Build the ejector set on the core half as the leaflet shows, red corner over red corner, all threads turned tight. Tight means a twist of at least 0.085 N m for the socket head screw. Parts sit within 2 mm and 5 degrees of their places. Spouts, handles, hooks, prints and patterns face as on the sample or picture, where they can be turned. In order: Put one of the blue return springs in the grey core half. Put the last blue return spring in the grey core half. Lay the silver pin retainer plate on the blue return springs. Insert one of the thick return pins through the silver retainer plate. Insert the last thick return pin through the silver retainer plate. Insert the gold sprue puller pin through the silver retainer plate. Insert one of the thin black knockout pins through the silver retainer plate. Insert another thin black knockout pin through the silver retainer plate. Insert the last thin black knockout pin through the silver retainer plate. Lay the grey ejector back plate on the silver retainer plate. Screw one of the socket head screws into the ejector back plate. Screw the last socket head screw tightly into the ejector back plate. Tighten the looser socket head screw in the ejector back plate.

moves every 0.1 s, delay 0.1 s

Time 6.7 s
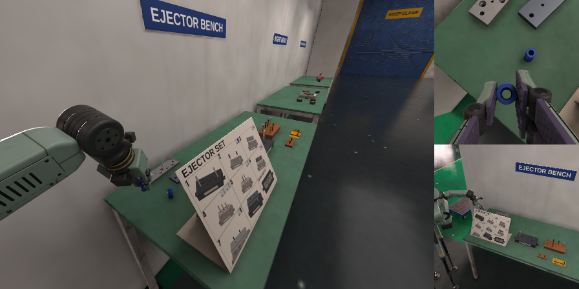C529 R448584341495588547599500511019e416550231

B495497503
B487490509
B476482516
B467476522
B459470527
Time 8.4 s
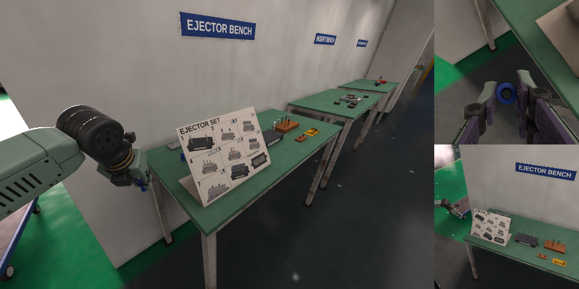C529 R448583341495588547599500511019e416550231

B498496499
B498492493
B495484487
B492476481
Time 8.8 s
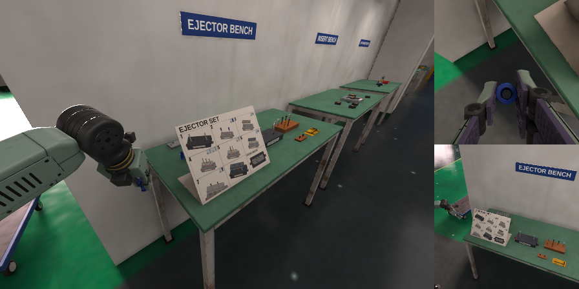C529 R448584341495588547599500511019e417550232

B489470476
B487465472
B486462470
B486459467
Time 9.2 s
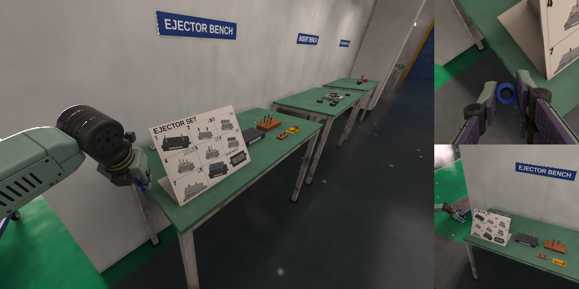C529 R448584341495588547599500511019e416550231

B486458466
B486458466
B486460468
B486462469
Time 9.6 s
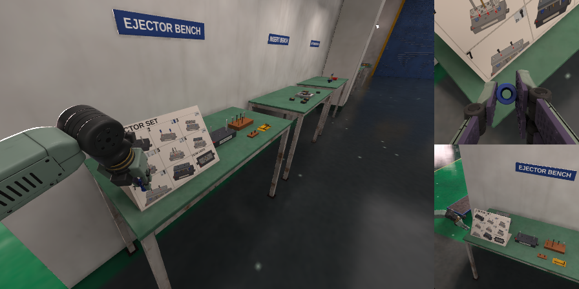C529 R448584341495588547599500511019e419550232

B488466473
B490471477
B492476481
B495484486
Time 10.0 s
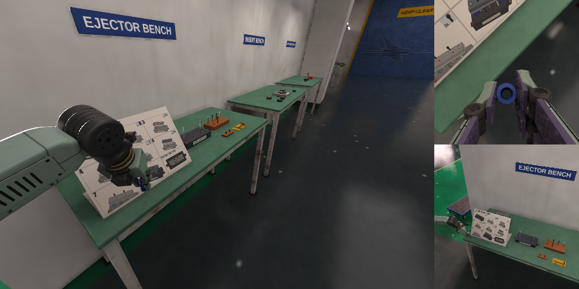C529 R448584341495588547599500511019e417550232

B497491492
B501496498
B506495500
R500500500 B513491500
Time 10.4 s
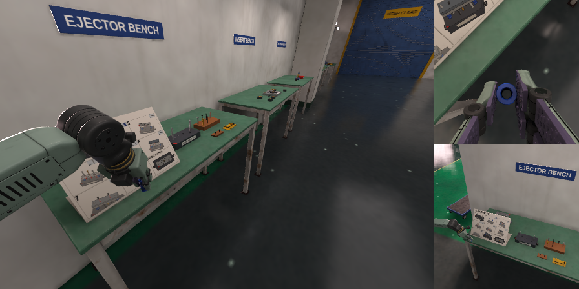C529 R448584341495588547599500511019e416550231

B521484498
B528478498
B535472497
B540468497
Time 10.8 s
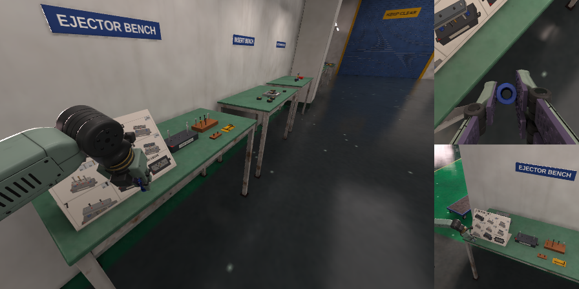C529 R448584341495588547599500511019e417550234

B546464497
B550462497
B553459496
B556457496
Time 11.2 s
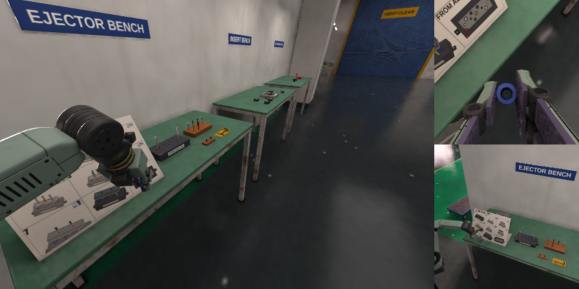C529 R448584341495588547599500511019e416550231

B557455496
B557456496
B556456496
B555457496
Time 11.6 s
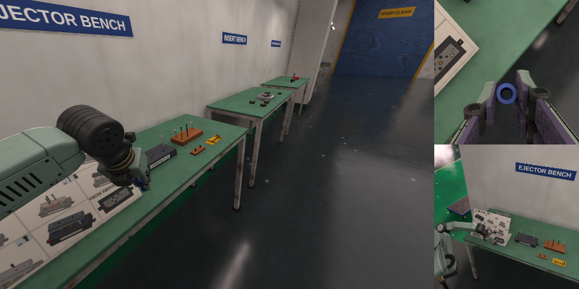C529 R448583341495588547599500511019e417550235

B553459496
B551461496
B546465497
B540469498
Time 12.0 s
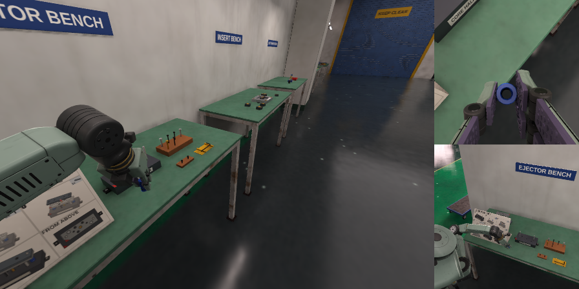C529 R448584341495588547599500511019e417550234

B535473498
B528478498
B521484498
B513490499
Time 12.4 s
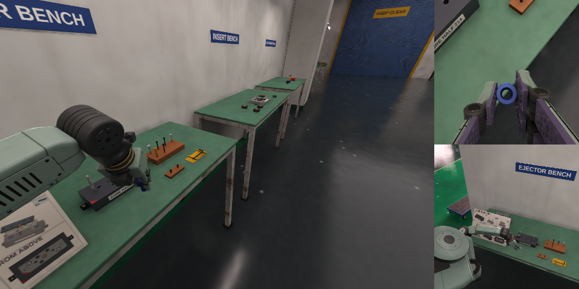C529 R448584341495588547599500511019e416550231

B506495500
B504495505
B509491515
B517484528
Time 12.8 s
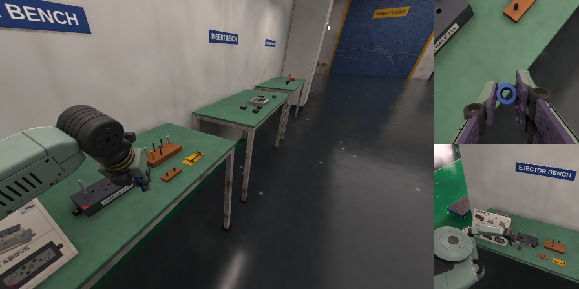C529 R448584341495588547599500511019e416550231

B525477540
B532471551
B537467560
B541463567
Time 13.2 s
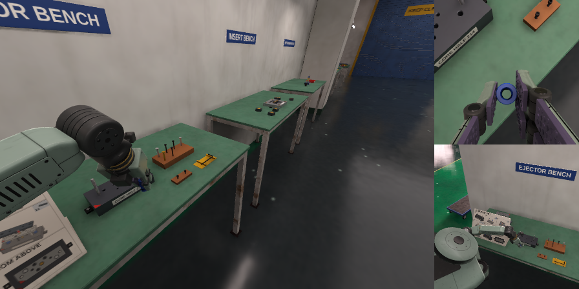C529 R448583341495588547599500511019e416550231

B543462569
B544461570
B545461572
B541463567
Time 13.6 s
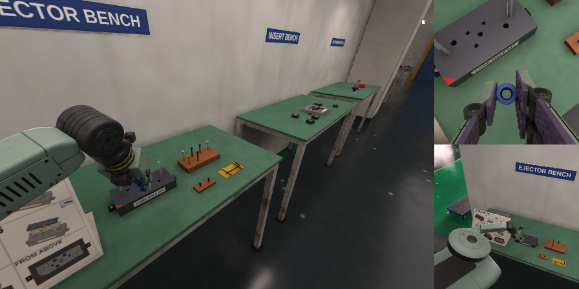C529 R448584341495588547599500511019e416550231

B537466561
B533470555
B528475545
B521481535
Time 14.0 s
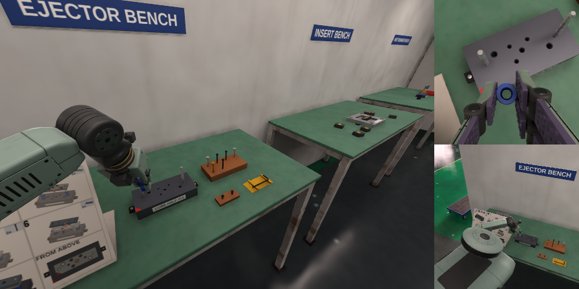C529 R448584341495588547599500511019e416550231

B513488521
B505494510
hold
hold
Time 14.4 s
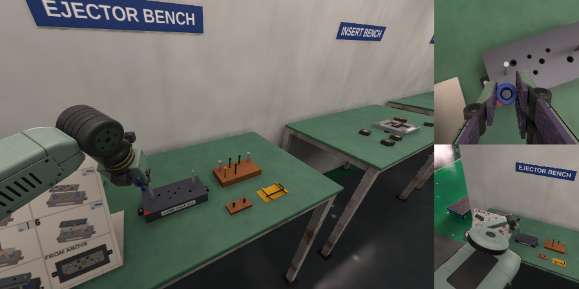C529 R448584341495588547599500511019e416550231

hold
hold
R500500505500496500500e498502509
R499500511500491500500e495506520
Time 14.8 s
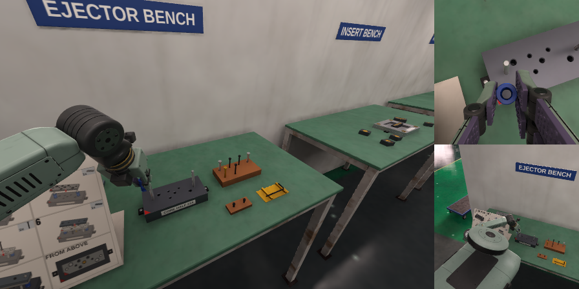C529 R448584341495588547599500511019e415550232

R498501518500485500500e495506531
R498502522500480500500e498499535
R498503520500481501500e500497533
R499502516500485501500e500501528
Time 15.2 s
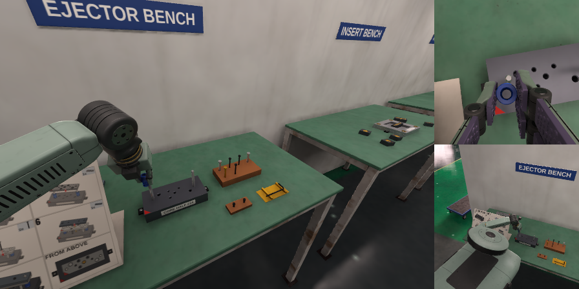C529 R448584347486588545595499530019e414551242

R499502509501492500500e499505517
hold
hold
hold
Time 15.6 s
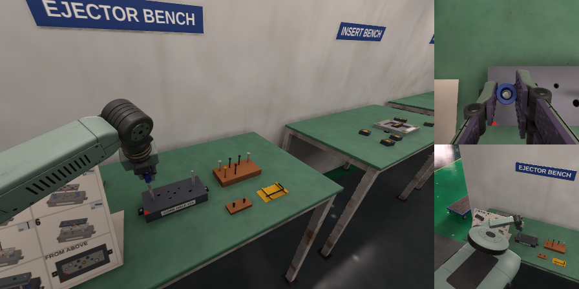C529 R447585351480588543590500543019e414552250

R500503500
R499506500
R499512500
R500517500
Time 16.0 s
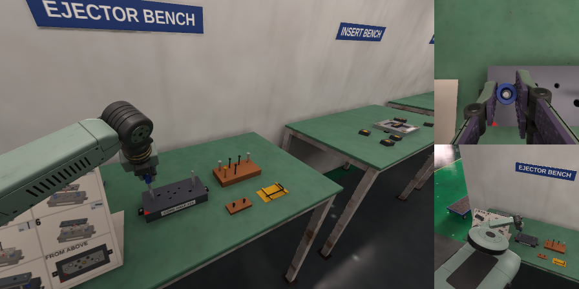C529 R447587351480588543591500543019e414553249

R500525500
R500530500
R500533500
R500532500
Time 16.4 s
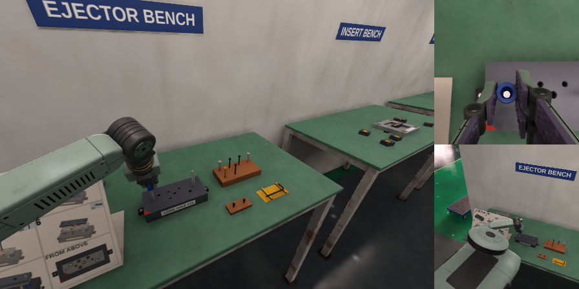C529 R447597351480588543591500543019e412558249

R500524500
R500515500500500500513
hold
hold
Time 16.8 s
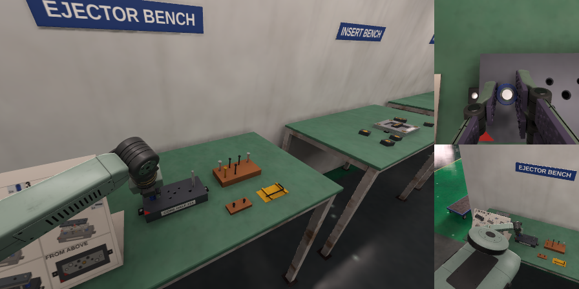C529 R447606351480588543591500542021e411561249

R500500499
hold
hold
hold
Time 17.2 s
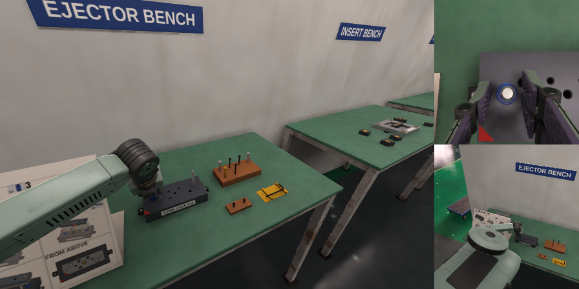C529 R447606351480588543591500543033e411561249

hold
R500490500
R500480500
R500469500
R500464500
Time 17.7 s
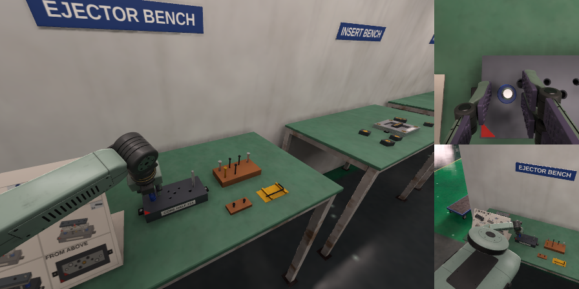C529 R447601351480588543590500543033e412559249

R500463501
R501465501499500500512
R505468502499502500500
R511471503498505499500
